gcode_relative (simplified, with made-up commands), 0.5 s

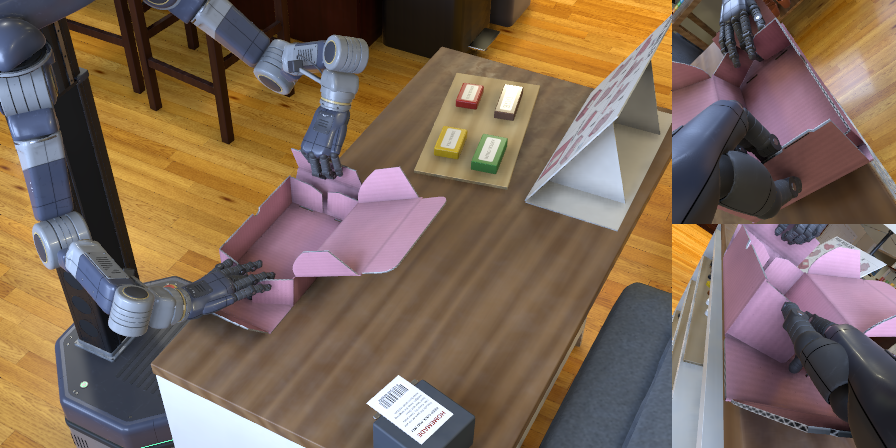R 481 -229 1, 14 39 -91, 37 83 41, 0, tips 57 103 74, 26 141 101, 6 89 126, -13 142 101, -37 122 85. L 506 83 108, 1 14 -99, 2 99 14, 0, tips 15 -34 124, 21 -46 124, 4 -49 123, -12 -48 122, -28 -50 109. Base. Camera 1286 -1171 1320, -38 63 -68, 87 48 -4

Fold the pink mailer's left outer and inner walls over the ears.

T1 G91 G1 X-0.3 Y0.0 Z0.1
T1 M100 (index) -8.0 2.6 -2.8
T1 M100 (middle) -2.2 8.0 -1.7
T1 M100 (ring) -3.7 -3.1 2.4
T2 G91 G1 X-0.4 Y0.0 Z0.4
M100 (base) -0.3 -0.1 0.0
